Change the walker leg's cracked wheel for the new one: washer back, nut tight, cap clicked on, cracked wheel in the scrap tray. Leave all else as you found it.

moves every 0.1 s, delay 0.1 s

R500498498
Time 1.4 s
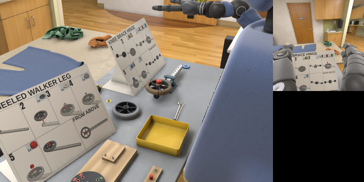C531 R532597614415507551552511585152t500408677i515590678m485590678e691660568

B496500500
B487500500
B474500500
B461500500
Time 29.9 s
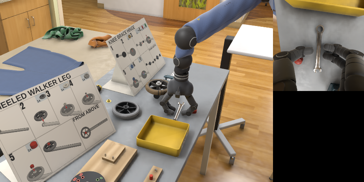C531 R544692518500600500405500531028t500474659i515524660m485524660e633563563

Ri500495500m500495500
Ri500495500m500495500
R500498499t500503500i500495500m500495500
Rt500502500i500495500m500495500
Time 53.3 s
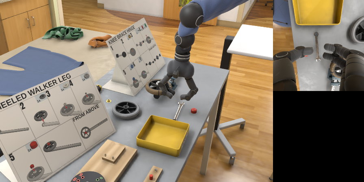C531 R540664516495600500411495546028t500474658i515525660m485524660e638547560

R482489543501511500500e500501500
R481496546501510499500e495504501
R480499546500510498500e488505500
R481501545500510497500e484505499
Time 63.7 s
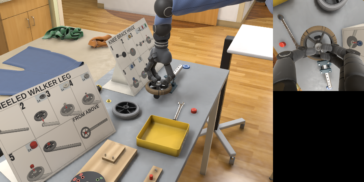C531 R525669549500600500426500567011t500482659i515516660m485516660e630563563

R500498499500497500500t500505500i500495500m500495500e499493498
R499498499500497500500t500504500i500499500m500495500
R500499499500497500500t500499499i500500499m500495500
R500499499500497500500t500501499i500498499m500500499
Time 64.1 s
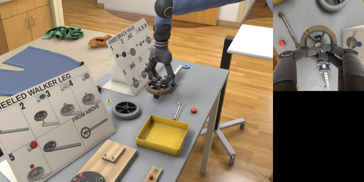C531 R525669549500600500423500564003t500485659i515514661m485509660e630561562

R500499499500494500500t500504497i500495497m500499498
R499499499500488500500t500507496i500493497m500497497
R499499499500480500500t500508495i500492496m500495497
R498498499500471500500t500509495e497495498
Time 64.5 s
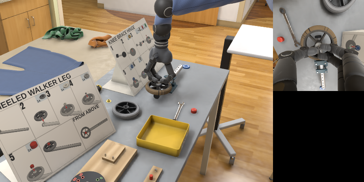C531 R525669550500600500413500550002t500485659i515513660m485507657e629560562

R498499500500462501500i500491496
R497499500500455501500m500499500e497492497
R497499499500451500500
R497499499500450500500
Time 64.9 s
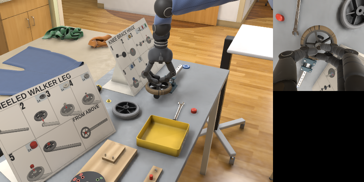C531 R524669550500600500400500490001t500486659i515514661m485505657e628556560

R497499498500449500500e495491496
R497499498500449501500
R497499497500449501500e494489495
R498499497500449501500
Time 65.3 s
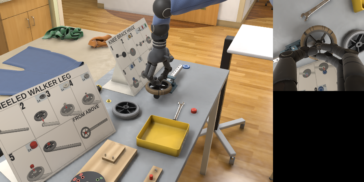C531 R522669549500600500433500426000t500486659i515514661m485505657e626551558

R498499497500449500500
R499499496500449500500e494489494
R500499496500449501500e495488494
R500499496500449501500e496488494
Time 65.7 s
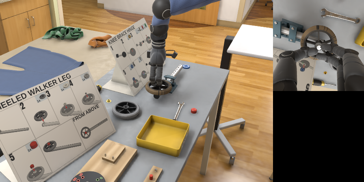C531 R522669548500600499510499401000t500487659i515515661m485505657e625546556

R501499496500450501500e496489494
R502499497500450501500e496489494
R502499497500449500500t500507496i500488495
R503499497500449500500
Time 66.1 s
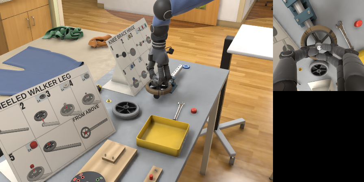C531 R522668547500600499568499427000t500487658i515515661m485505657e623540553

R503499497500449501500e497488494
R503499498500450501500
R504499499500450501500
R504499499500449501500e495487491
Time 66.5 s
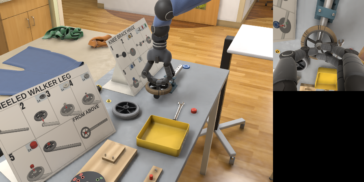C531 R523668546500600499600500501000t500487659i515515661m485505657e622534550

R504499500500449501500e495485490
R504499500500449500500e495487491
R504499501500450500500e495488491
R503499502500450501500e494487490
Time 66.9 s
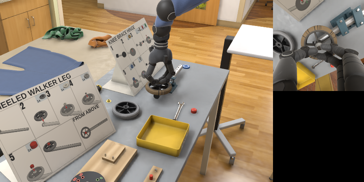C531 R525668546500600500574500568000t500487659i515514662m485505657e621527545

R503499502500449501500
R502499502500450500500
R502499503500452500500e495495495
R501499502500467500500
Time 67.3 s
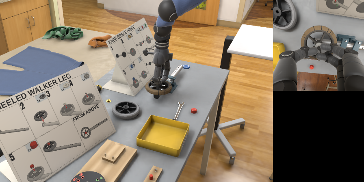C531 R525668547500600500519500598000t500486659i515514662m485505657e619522541

hold
R500500499500498500500
R500500499
R500498499500500500500
hold
